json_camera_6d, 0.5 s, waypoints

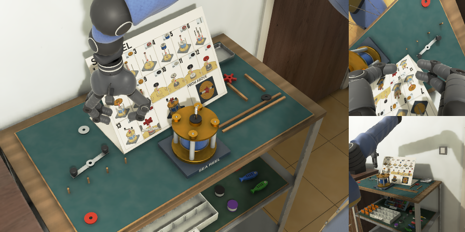R -145 7 1190, 3 68 73, -100 -4 7, 43, tips 0 -34 158, 15 32 160, -15 31 160. Base. Camera 1039, 1 -69 -72
{"arm": {"position": [-0.145, 0.007, 1.190], "rotation": [-0.074, 0.729, -0.680, -0.997, -0.036, 0.070], "gripper": 0.043, "thumb": [0.000, -0.034, 0.158], "index": [0.015, 0.032, 0.160], "middle": [-0.015, 0.031, 0.160]}, "base": [0.000, 0.000, 0.000]}

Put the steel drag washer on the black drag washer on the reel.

{"arm": {"position": [-0.250, -0.012, 1.239], "rotation": [-0.463, 0.664, -0.586, -0.886, -0.325, 0.332], "gripper": 0.043, "thumb": [0.000, -0.034, 0.159], "index": [0.015, 0.032, 0.160], "middle": [-0.015, 0.031, 0.160]}, "base": [0.000, 0.000, 0.000]}
